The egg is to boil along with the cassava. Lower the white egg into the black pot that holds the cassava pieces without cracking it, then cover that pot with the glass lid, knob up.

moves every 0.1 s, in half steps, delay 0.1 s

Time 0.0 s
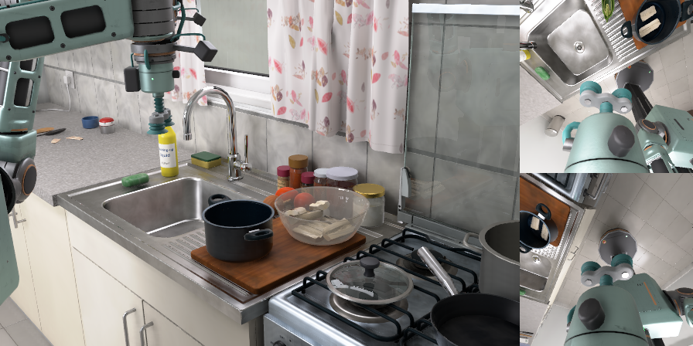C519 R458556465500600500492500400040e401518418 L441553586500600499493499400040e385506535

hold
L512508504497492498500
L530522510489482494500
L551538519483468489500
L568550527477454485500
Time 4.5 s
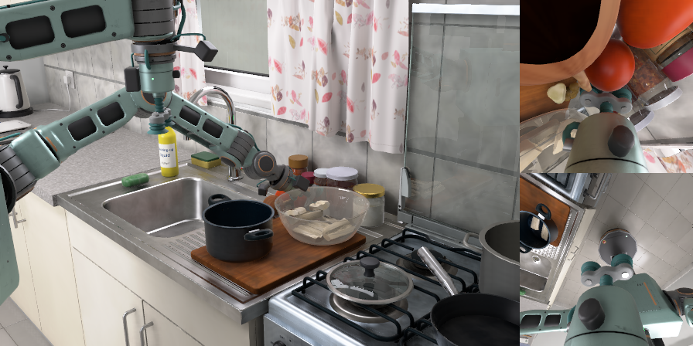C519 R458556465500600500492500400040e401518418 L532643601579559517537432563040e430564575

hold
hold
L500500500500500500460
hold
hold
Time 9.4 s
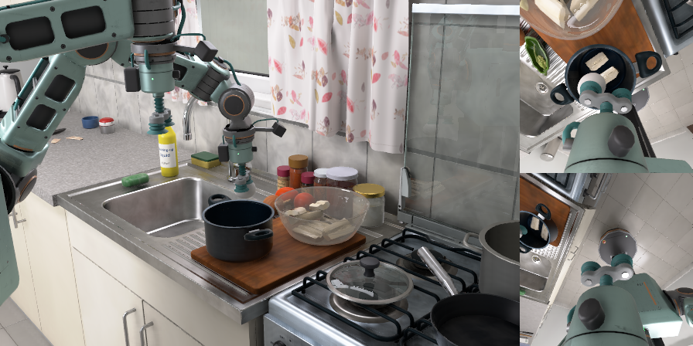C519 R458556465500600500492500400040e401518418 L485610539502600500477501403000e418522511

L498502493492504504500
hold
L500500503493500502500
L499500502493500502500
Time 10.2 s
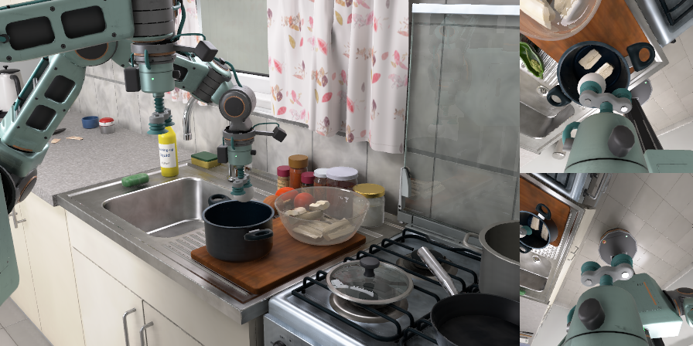C519 R457556465500600500492500400040e401518418 L484611538500600498473498404000e419523512

L490556510e526522489
L491568508e528524499
L495570506e528524506
L498566503e528526506
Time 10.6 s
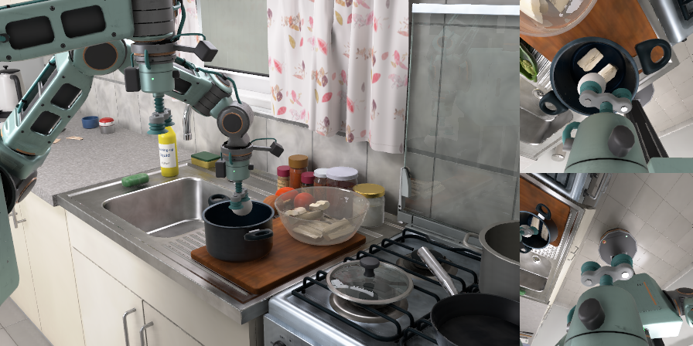C519 R458556465500600500492500400040e401518418 L482623540500600498473498404000e425528510

L500554500e524522505
L500540500e517516508
L500526500e511510509
L498516499e506504509
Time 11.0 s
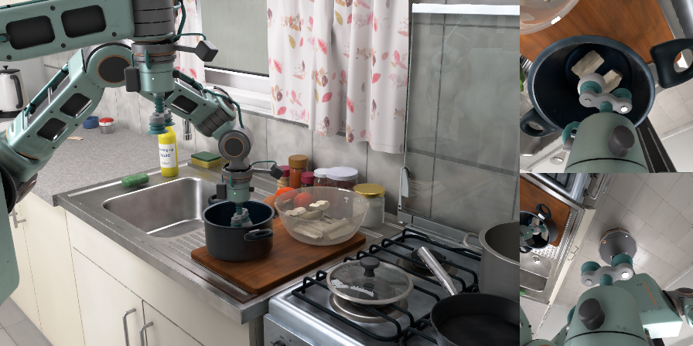C519 R458556465500600500492500400040e401518418 L482633540500600498473498404000e430533509

Le501500508
Le500498510
Le498496509
L500500500e500496510
Le498498509
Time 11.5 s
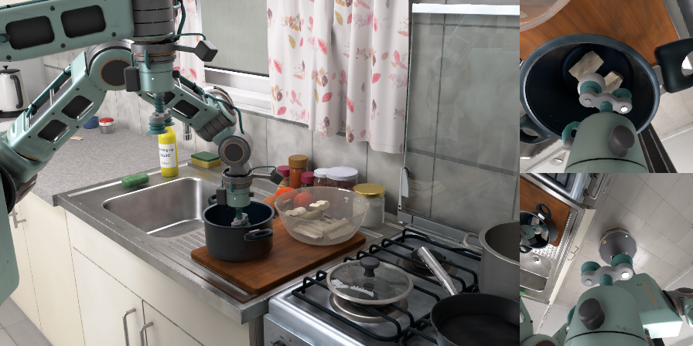C519 R458556465500600500492500400040e401518418 L482635540500600498473498404000e430533509

Le498498509
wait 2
L500502500
L500506500
L500506500
L500504500
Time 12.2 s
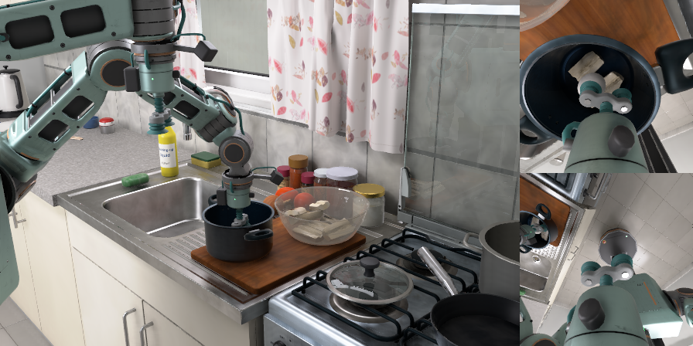C519 R458556465500600500492500400040e401518418 L482636540500600498473498404000e431534509

L500504500
L497504500
L497504500
L500504500
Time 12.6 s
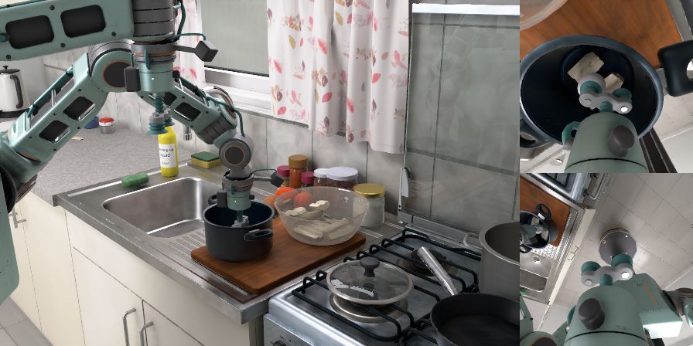C519 R458556465500600500492500400040e401518418 L482637540500600498473498404000e431534509

L500504500
L500498500
L498498499
hold
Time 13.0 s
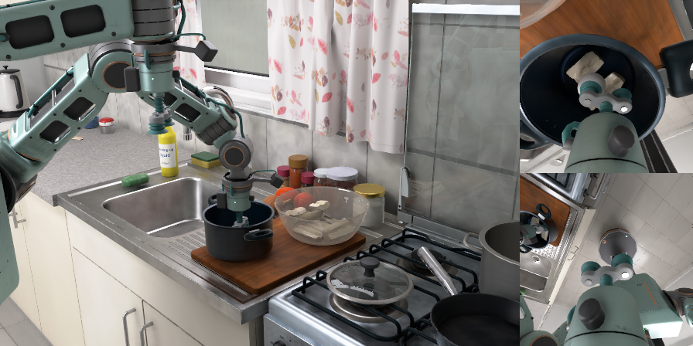C519 R458556465500600500492500400040e401518418 L482637540500600498473498404000e431534509

hold
hold
hold
L500500500500500500530
hold
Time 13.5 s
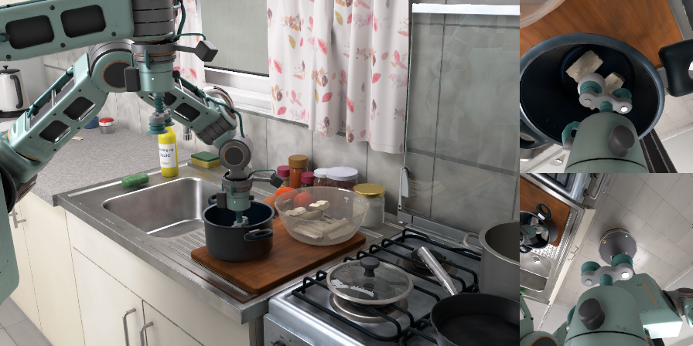C519 R458556465500600500492500400040e401518418 L482637540500600499473499404000e431534509

hold
hold
hold
hold
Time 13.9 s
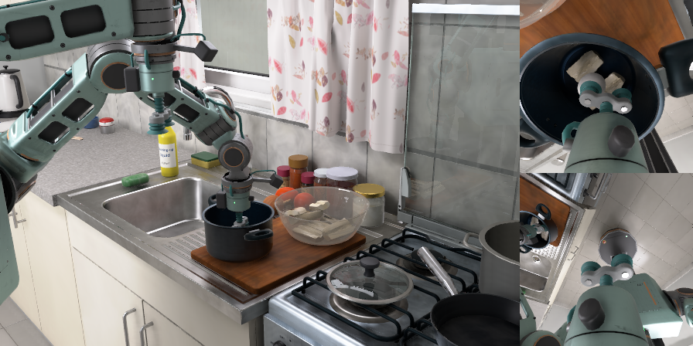C519 R458556465500600500492500400040e401518418 L482637540500600500473500404040e431534508

hold
L500500500496500502500
hold
hold
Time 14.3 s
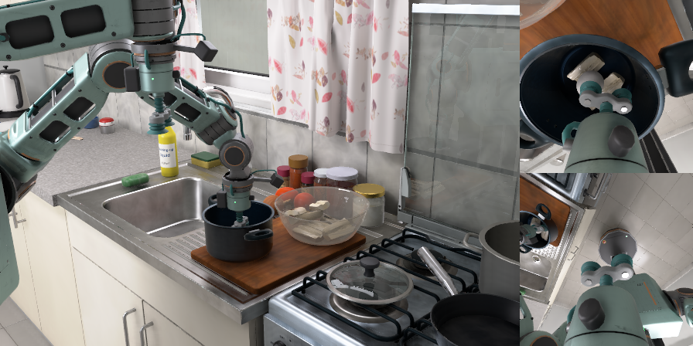C519 R458556465500600500492500400040e401518418 L482637540499600498473498404040e431534510

L498498499
L498496499
L500492500
L500484500
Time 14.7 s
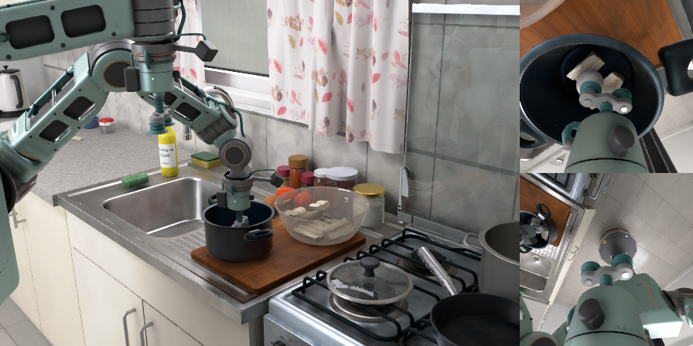C519 R458556465500600500492500400040e401518418 L482636540499600498473498404040e431534510

L500472500
L500460500
L500448500
L498436499
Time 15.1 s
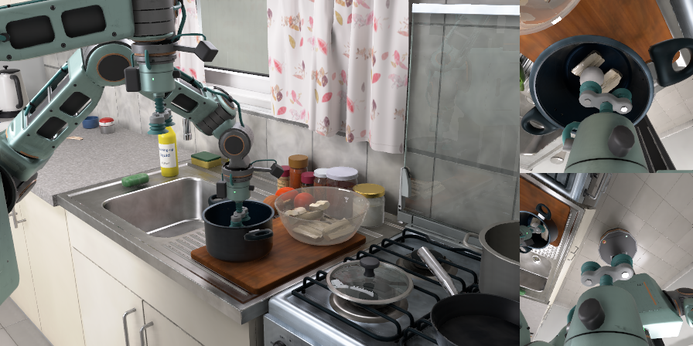C519 R458556465500600500492500400040e401518418 L482628540499600498473498404040e427530510

L505428494
L521430479500498497500
L539442462
L559456447499496494500
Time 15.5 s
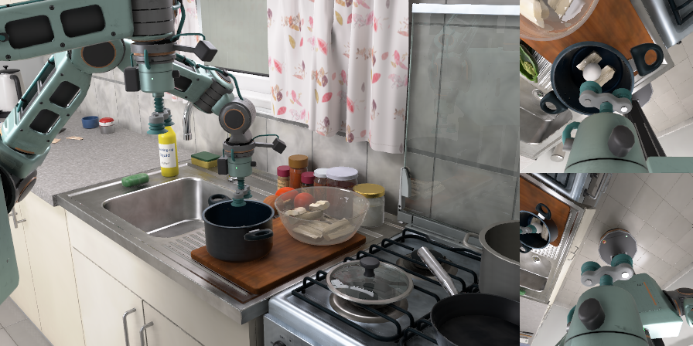C519 R457556465500600500492500400040e401518418 L488613534501600498474498404040e422525510

L570472435499496492500
L575488429499496492500
L575500429498496493500
L576506430499496492500
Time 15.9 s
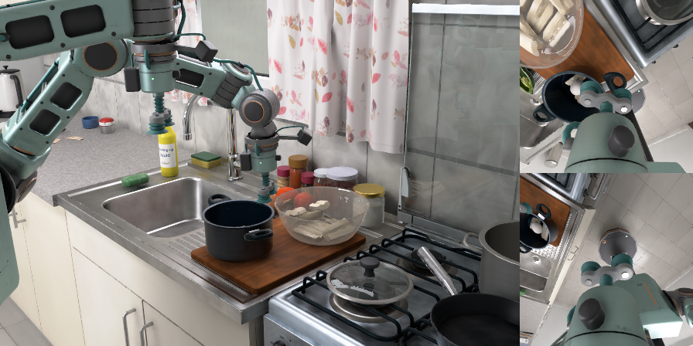C519 R458556465500600500492500400040e401518418 L502610521506600498477499403040e426529510

L578508428499496492500
L577508426499496492500
L576512427497496490500
L575520429497496490500
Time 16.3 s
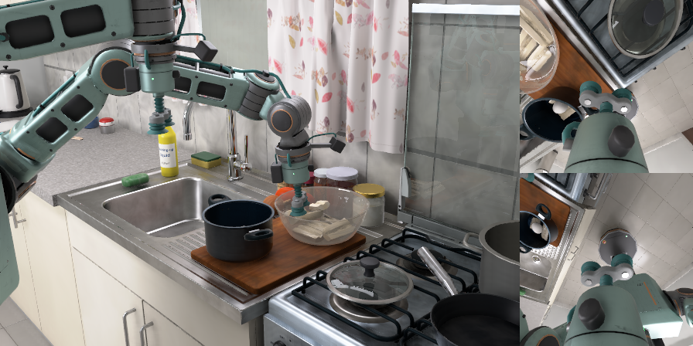C519 R458556465500600500492500400040e401518418 L518612506511599497479500402040e435539509

L570530435498496493500
L560538445499498494500
L548538456499498494500
L534532468
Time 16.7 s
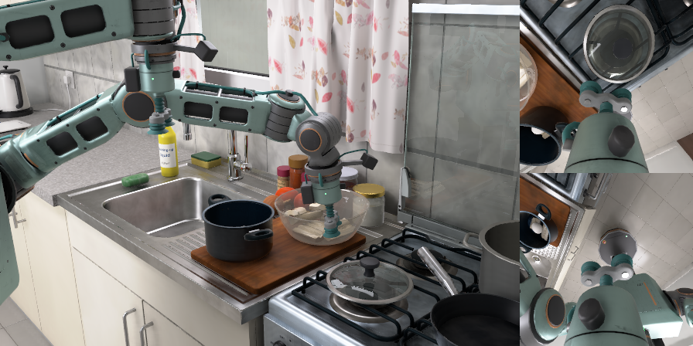C519 R458556465500600500492500400040e401518418 L531618494515599497482500402040e444555508

L521524479
L510512490500500497500
L502504497
hold
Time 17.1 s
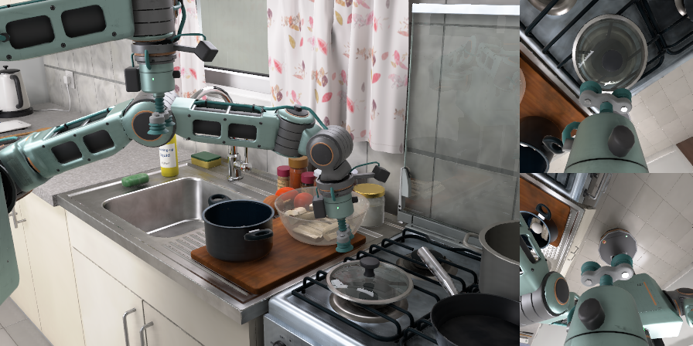C519 R458556465500600500492500400040e401518418 L534621491516599497482500402040e446560507

hold
L500516500
L500534500
L498552499
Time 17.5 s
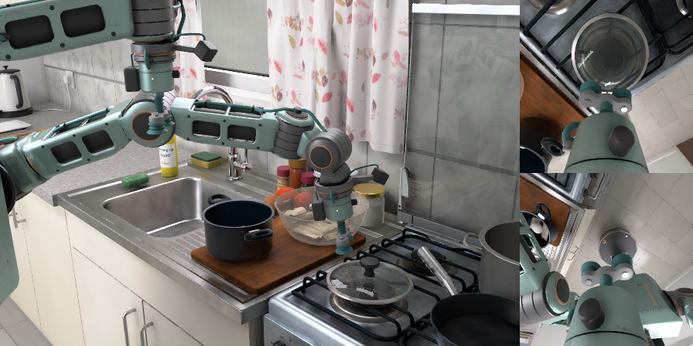C519 R458556465500600500492500400040e401518418 L534625491516599497482500402040e447561506

L497560500
L500554500
L503542500
L503530500500500497500
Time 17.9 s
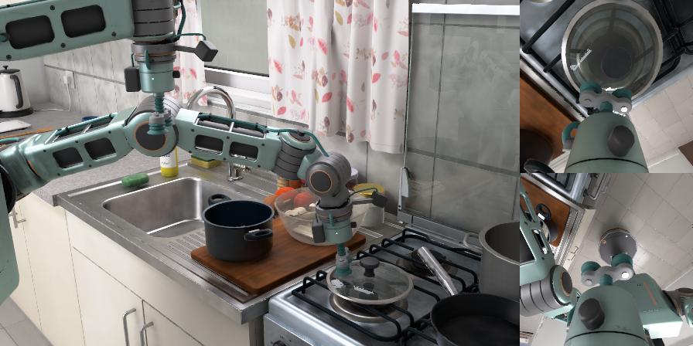C519 R458556465500600500492500400040e401518418 L534636491516599497482500402040e448566505

L503518500
L501510498500500500500
hold
L500502500
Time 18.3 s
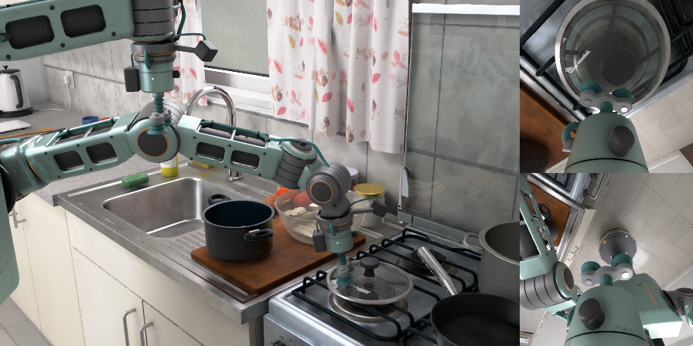C519 R458556465500600500492500400040e401518418 L535639491517599497482500402040e448568505

hold
L500500500500500500460
hold
hold
hold
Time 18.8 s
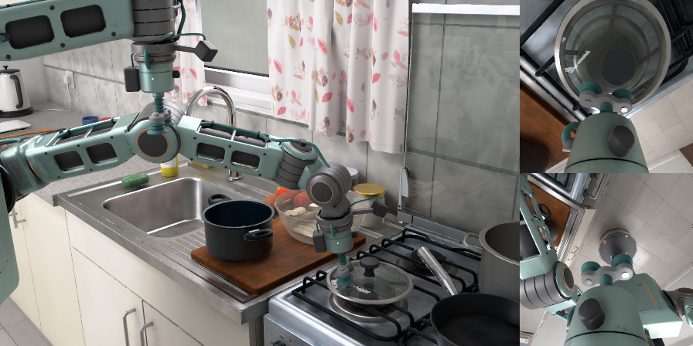C519 R458556465500600500492500400040e401518418 L535639491517599497482500402000e449568505

hold
hold
hold
hold
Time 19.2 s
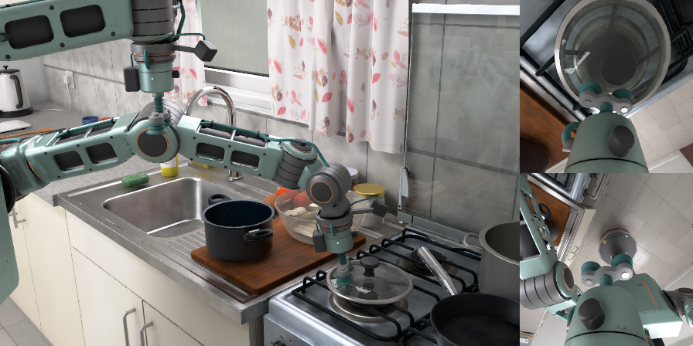C519 R457556465500600500492500400040e401518418 L535639491517598497482500402000e448567505

L499490502
L498476503498500499500
L496454505
L491432508499500494500
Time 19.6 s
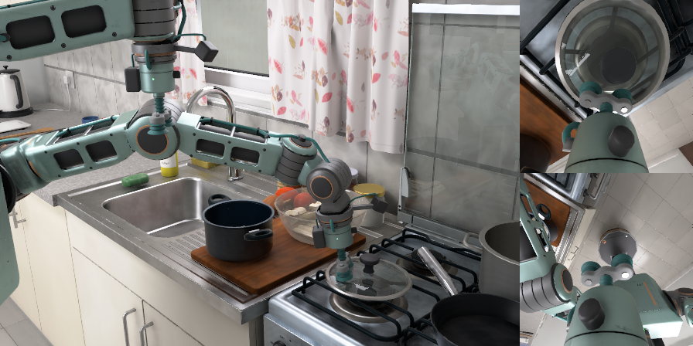C519 R458556465500600500492500400040e401518418 L534634492516599496482499402000e448564506

L481412515500500493500
L468408526500500493500
L450426542
L435450559
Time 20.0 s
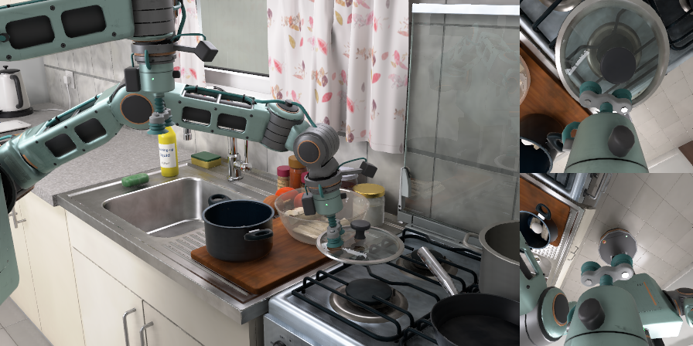C519 R458556465500600500492500400040e401518418 L525616499520598497482500402000e439546506

L426472567500500497500e443422492
L421488570
L419496569
L419498569
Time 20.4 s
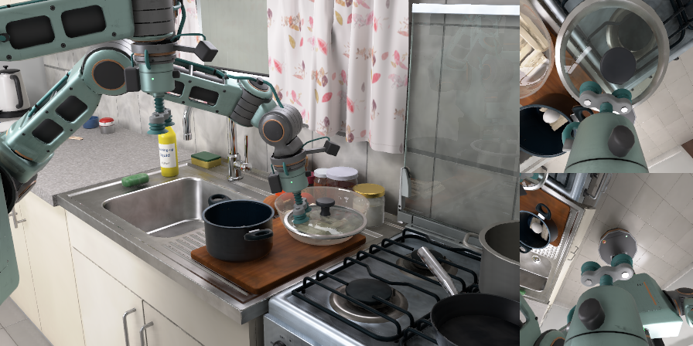C519 R458556465500600500492500400040e401518418 L511614511521598496482500402000e428532504

L420498572
L420498572
L418498571
L419498569
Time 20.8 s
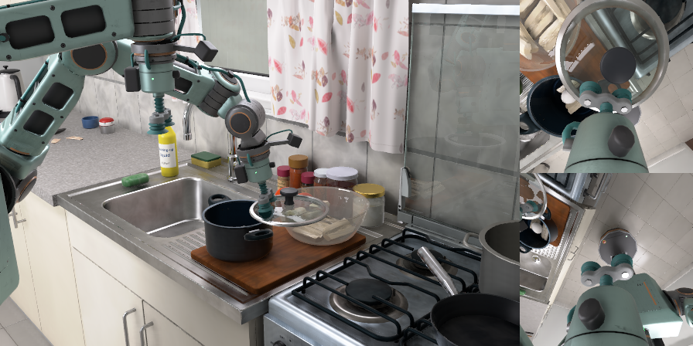C519 R458556465500600500492500400040e401518418 L494614526521598496482500402000e419523505

L419500569
L422502569
L430504562
L440506552
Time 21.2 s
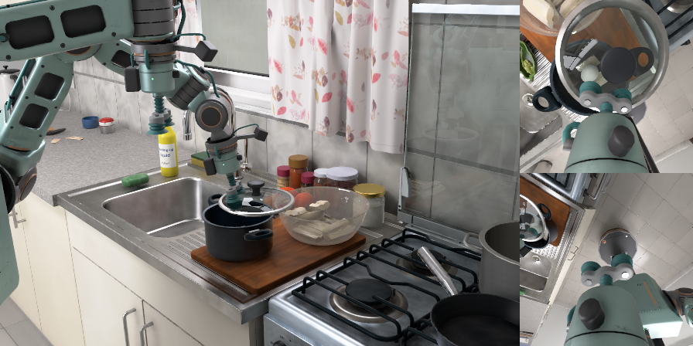C519 R458556465500600500492500400040e401518418 L477614540520598496482500402000e412518508

L454506540
L468504528e495496504
L483502515
hold
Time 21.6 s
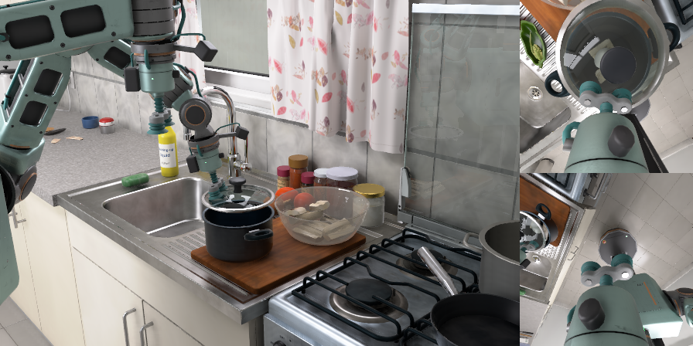C519 R458556465500600500492500400040e401518418 L470615546520598496482500402000e411517509

L500498500
hold
hold
L500502500499500502500
L499506502501500506500
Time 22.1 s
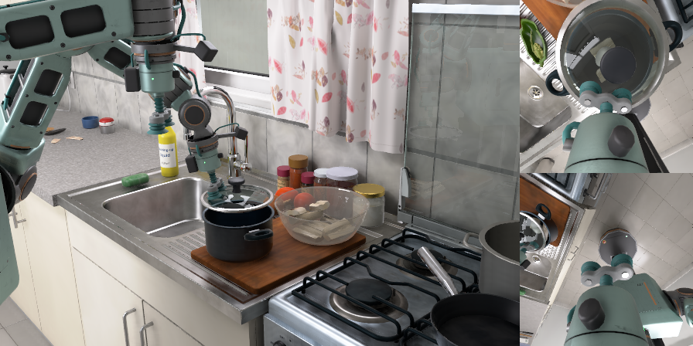C519 R457556465500600500492500400040e401518418 L470615546519598496482500402000e411517510

L500510503501500511500
L502510501502500514500
L501510498503500512500
L501508498502500507500
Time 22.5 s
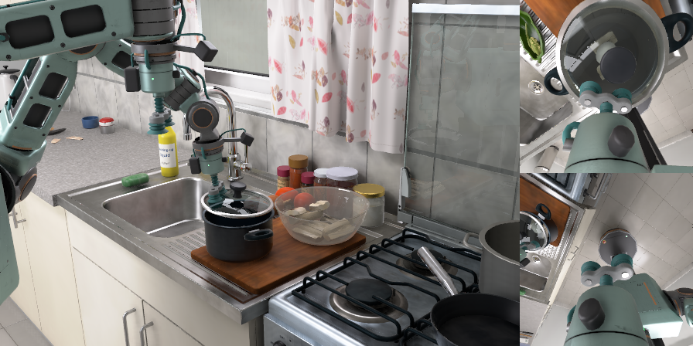C519 R458556465500600500492500400040e401518418 L470618546508600498482500402000e415520509

L506504499500500503500
L506502499
L506502499500500497500
L506502499499500494500
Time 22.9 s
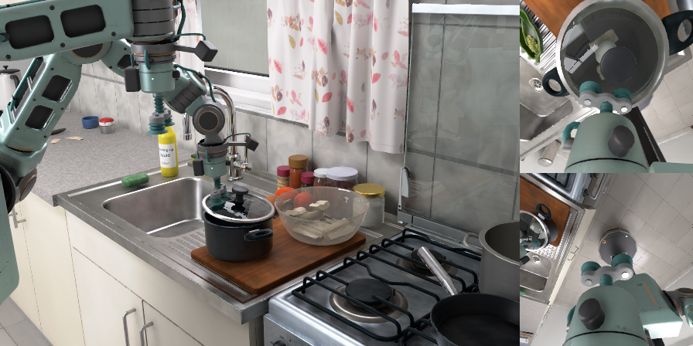C519 R458556465500600500492500400040e401518418 L471619546506600499482500402000e417521510

L500504500499500492500
L497506500499500489500
L497510500498500486500
L497514500498500483500
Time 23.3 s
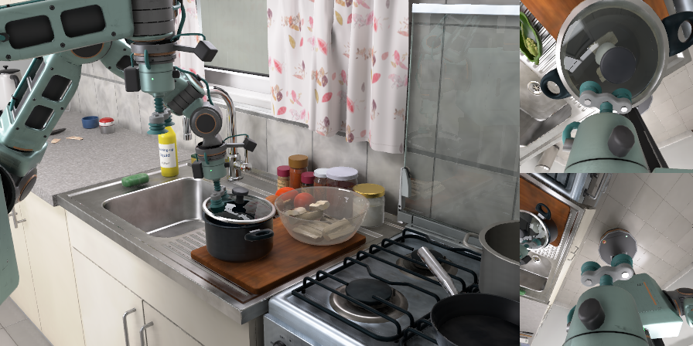C519 R458556465500600500492500400040e401518418 L471621546512599498482500402000e416520510

L496514502498500483500
L499514502497500485500
L499512502497500488500
L500510500499500492500
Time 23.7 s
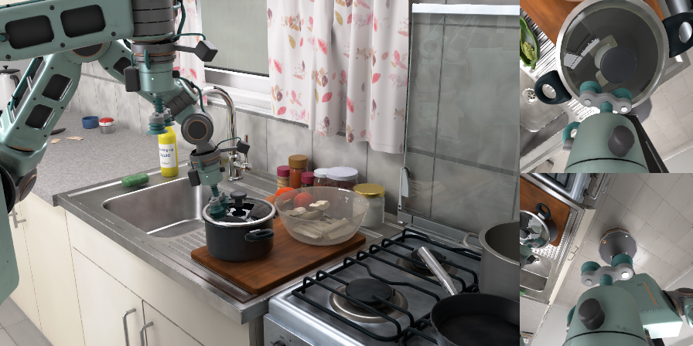C519 R458556465500600500492500400040e401518418 L471624546522598496482500402000e416520511

L500504500
hold
hold
L500504500498500499530
hold
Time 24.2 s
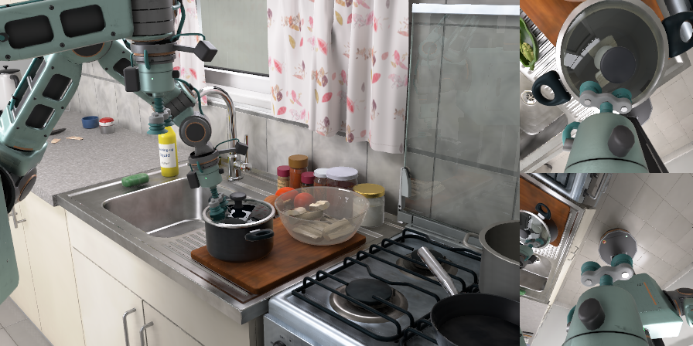C519 R458556465500600500492500400040e401518418 L471624546522597496482500402000e416520511

hold
hold
hold
hold
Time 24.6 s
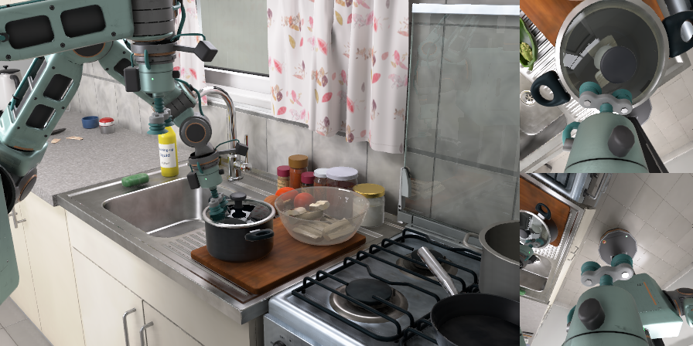C519 R458556465500600500492500400040e401518418 L471625546522597496482500402040e416520511

hold
hold
L500500500
L499494502
L496486502
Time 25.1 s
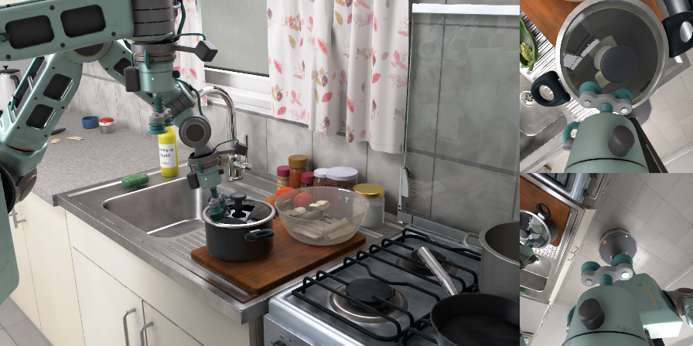C519 R458556465500600500492500400040e401518418 L471624546523597495482500402040e416520511

L492468504
L487446507
L481420518
L478406529
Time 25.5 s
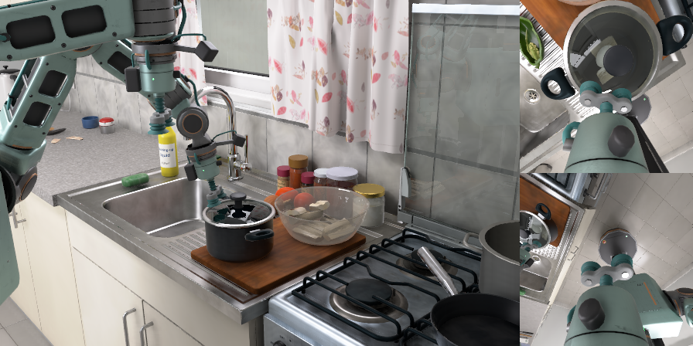C519 R458556465500600500492500400040e401518418 L468613548523597496482500402040e408515511

L480410535
L483422535
L488440529
L493458520
